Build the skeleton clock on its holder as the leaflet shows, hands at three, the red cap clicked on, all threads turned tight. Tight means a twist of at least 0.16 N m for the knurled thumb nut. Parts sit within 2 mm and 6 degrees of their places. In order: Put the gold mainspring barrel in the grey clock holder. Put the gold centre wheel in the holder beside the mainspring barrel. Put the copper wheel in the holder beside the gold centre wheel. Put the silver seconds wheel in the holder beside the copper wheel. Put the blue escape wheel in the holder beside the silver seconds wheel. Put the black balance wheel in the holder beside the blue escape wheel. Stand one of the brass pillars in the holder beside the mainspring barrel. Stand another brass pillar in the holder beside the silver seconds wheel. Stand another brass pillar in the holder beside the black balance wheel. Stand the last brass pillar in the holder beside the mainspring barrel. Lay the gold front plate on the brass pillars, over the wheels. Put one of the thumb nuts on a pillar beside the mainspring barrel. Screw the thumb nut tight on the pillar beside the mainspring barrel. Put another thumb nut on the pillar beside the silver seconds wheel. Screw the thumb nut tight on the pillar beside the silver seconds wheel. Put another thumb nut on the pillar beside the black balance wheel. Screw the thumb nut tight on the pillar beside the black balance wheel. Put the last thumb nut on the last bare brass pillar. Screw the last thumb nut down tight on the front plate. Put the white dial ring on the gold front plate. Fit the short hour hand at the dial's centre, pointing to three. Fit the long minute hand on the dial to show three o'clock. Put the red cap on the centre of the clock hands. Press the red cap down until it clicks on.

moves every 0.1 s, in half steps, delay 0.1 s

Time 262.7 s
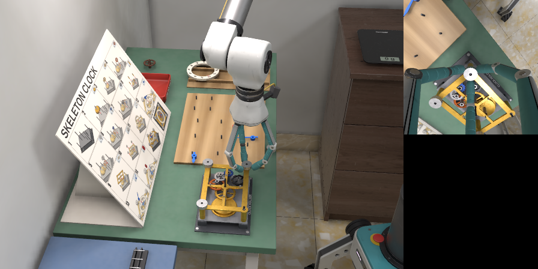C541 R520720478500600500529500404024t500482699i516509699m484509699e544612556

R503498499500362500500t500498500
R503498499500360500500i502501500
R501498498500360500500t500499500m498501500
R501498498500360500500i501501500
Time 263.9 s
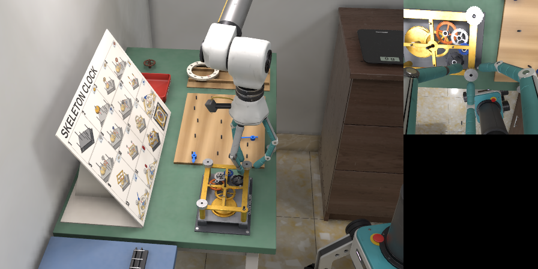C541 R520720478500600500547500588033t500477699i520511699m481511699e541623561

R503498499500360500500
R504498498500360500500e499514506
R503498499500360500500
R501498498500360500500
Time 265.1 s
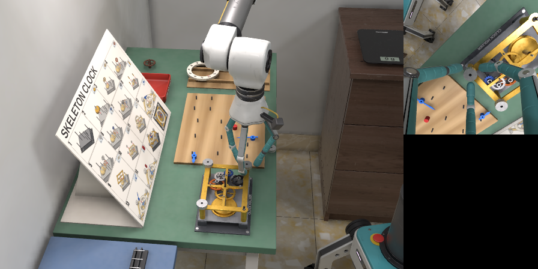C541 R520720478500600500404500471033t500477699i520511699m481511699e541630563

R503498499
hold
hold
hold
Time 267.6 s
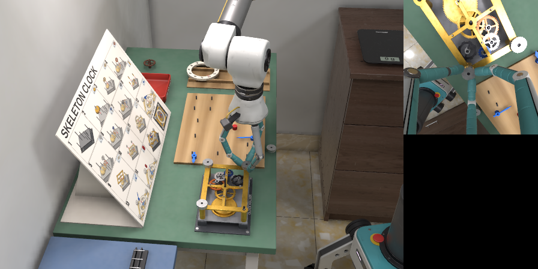C541 R520720479501600499473501596016t500481698i510507698m491507697e541626563

R506496499502628501500t500530488i469478482m527477484
R506496499500606500500t500532487i467477480m529475482
R504496498500570500500t500533486i464477479m529474481
Rt500534486m529473481
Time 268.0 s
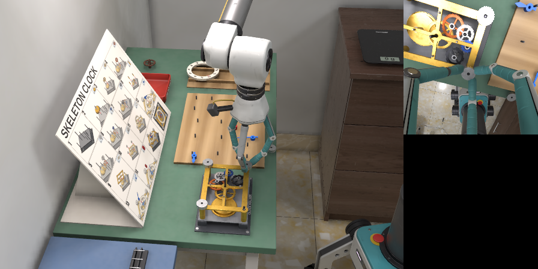C541 R521720479500600499541501591016t500481698i511505698m492508697e542623563

Rm528472481
hold
hold
R503496499502512501500i463479479m527471481
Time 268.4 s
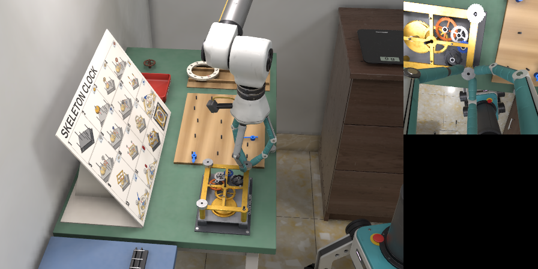C541 R521720479500600499550501587016t500481698i511505698m492508697e542623563

R503496499502524501500
R504496498500534500500
R504496498500536500500m526470481
R503496499500526500500
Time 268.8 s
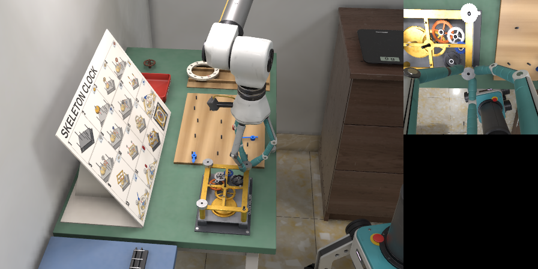C541 R521720479500600499560501580016t500481698i511505698m492508697e542623563

hold
hold
hold
Ri463480479m525469481
hold
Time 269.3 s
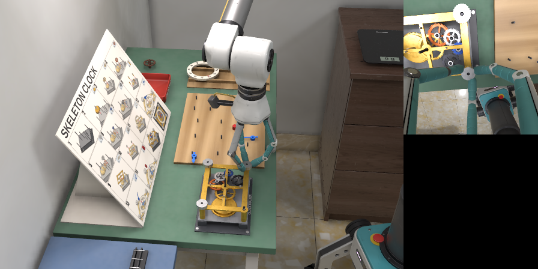C541 R521720479500600499566501575016t500481698i511505698m492508697e542622563

R501494498500508500500
R501494498500520500500
R502496497500530500500e500494496
R504496498500536500500i463481480m525468481
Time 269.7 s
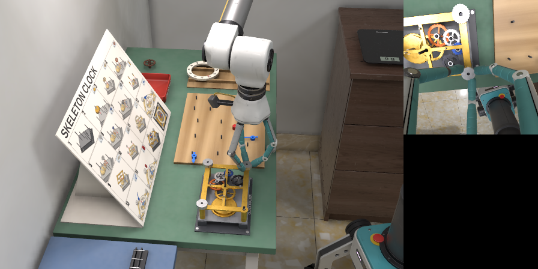C541 R521720479500600499569500573016t500481698i510506698m492508697e542622563

R504496498500532500500
hold
Rt501534486m524467482
hold
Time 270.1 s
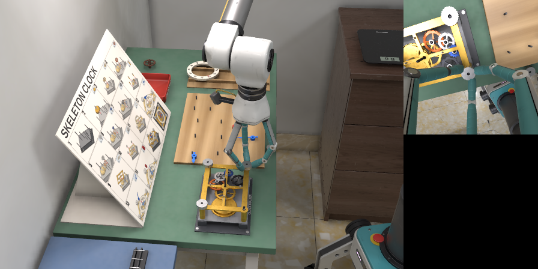C541 R522720479500600499580500560016t500481698i511506698m492508697e542621562

hold
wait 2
R501494498t501534486i464482480m523466482
hold
hold
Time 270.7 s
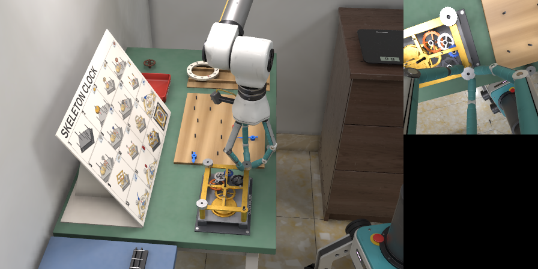C541 R522720479500600499580500559016t500481698i510506698m492507697e542621562

R502494497500514500500
R504494498500526500500
R504494498502534501500
R504494498502536501500t501534486i465482481m522466482
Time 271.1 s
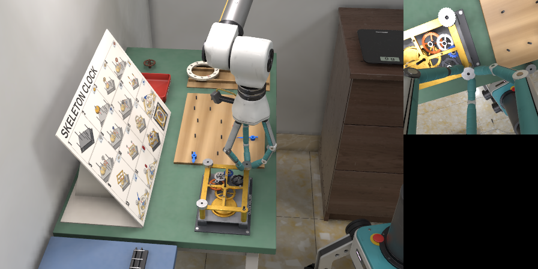C541 R522720479500600499583500555016t500481698i510506698m491507698e542621562

R502494497500526500500
R502494497500516500500
hold
hold
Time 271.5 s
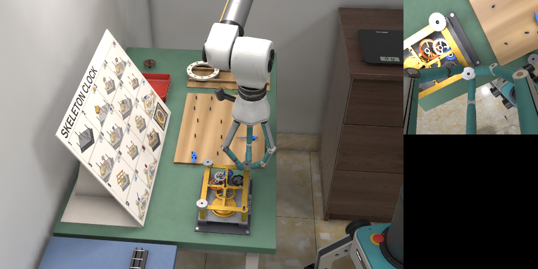C541 R522720479500600500591500542016t500481698i511506698m491507698e542620561

hold
R503494499500510500500
R503494499500520500500t501534486i464483481m521465482
R502494497500526500500
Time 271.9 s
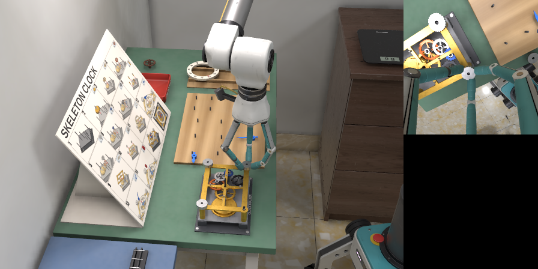C541 R522720479500600500591500541016t500481698i511506698m491507698e542620561

R502494497500528500500
R502494497499520502500
hold
hold
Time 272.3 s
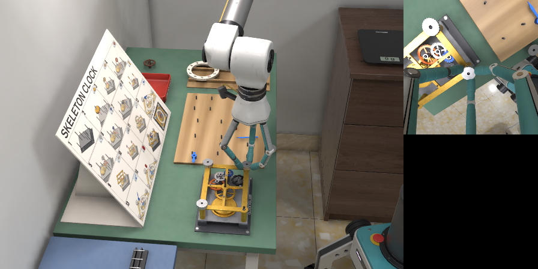C541 R522720478500600500596500528016t500481698i511506698m491506698e542620561

R503494499500504500500
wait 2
Rt501518494i481491492m514486493
Rt500501500i500500501m501500500
Rt500499500i501500500m499500500
